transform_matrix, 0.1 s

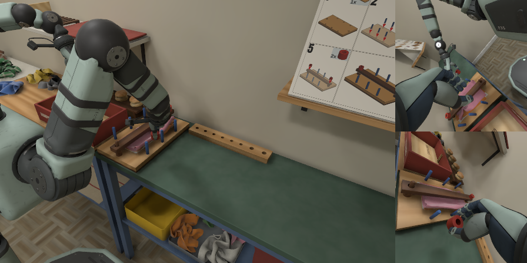R 434 -160 143, 3 9 -100, 77 63 8, 21, tips 13 21 104, 21 55 106, 5 54 106, -8 36 47. L 368 108 295, -1 0 -100, 0 100 0, 20, tips 13 -22 105, 17 -56 105, 4 -55 105, -10 -56 102. Base. Camera -122 -691 694, 69 44 -58, 55 -84 2
right matrix: -0.634 0.773 0.029 0.434 0.772 0.629 0.095 -0.160 0.055 0.082 -0.995 0.143; gripper: 0.021; thumb: 0.013 0.021 0.104; index: 0.021 0.055 0.106; middle: 0.005 0.054 0.106; ring: -0.008 0.036 0.047
left matrix: -1.000 0.005 -0.006 0.368 0.005 1.000 -0.005 0.108 0.006 -0.005 -1.000 0.295; gripper: 0.020; thumb: 0.013 -0.022 0.105; index: 0.017 -0.056 0.105; middle: 0.004 -0.055 0.105; ring: -0.010 -0.056 0.102
base: 0.000 0.000 0.000

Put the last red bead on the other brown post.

right matrix: -0.735 0.679 0.001 0.420 0.675 0.731 0.098 -0.134 0.066 0.073 -0.995 0.141; gripper: 0.006; thumb: 0.016 0.044 0.097; index: 0.018 0.040 0.100; middle: 0.005 0.044 0.102
left index: 0.017 -0.056 0.106; middle: 0.003 -0.055 0.105
